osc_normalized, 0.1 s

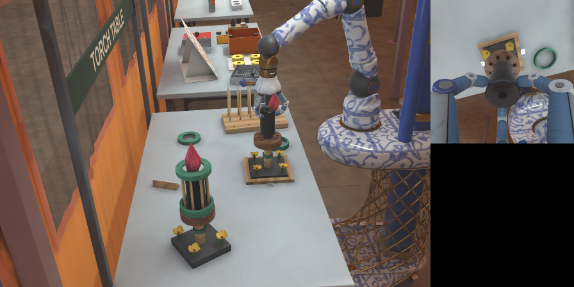R 442 129 246, 1 -1 -100, -73 -68 0, 52, tips 0 -34 136, 30 18 137, -29 16 135. Base. Camera 618 1647 985, 1 -87 -49, -100 2 -6

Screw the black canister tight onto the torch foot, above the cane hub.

[0.000, 0.000, 0.000, -0.004, 0.005, 0.290, 0.22, 0.000, -0.013, 0.012, 0.007, 0.004, 0.011, -0.006, 0.001, 0.010, 0.000, 0.000, 0.000]
